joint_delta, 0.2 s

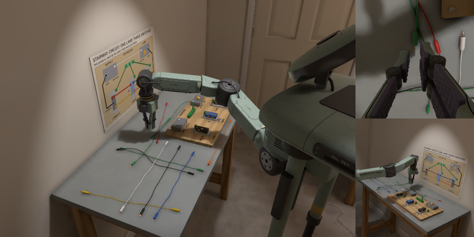R joints 17 105 -88 69 -76 97 118, 811 194 78, 0 0 -100, -91 -42 0, 15. Torso joints 618. Base. Camera -180 715 823, 69 -48 -54, -58 -81 -2

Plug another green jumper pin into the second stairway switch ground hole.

R505493495504495492502500
